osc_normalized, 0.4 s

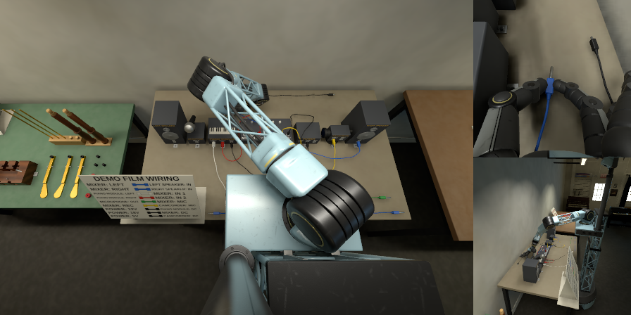R 723 276 23, 12 70 -71, 99 -13 5, 8, tips 0 -20 175, 30 120 161, 0 11 177, -30 122 159. Base. Head 0 69. Camera -5 203 1112, 36 0 -93, 0 -100 0

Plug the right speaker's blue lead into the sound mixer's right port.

[0.005, -0.001, 0.099, 0.000, 0.000, 0.000, 1.00, 0.000, 0.030, -0.019, 0.000, -0.060, 0.042, 0.000, -0.037, -0.035, 0.000, -0.046, 0.039, 0.000, 0.000, 0.000, 0.000, 0.000]
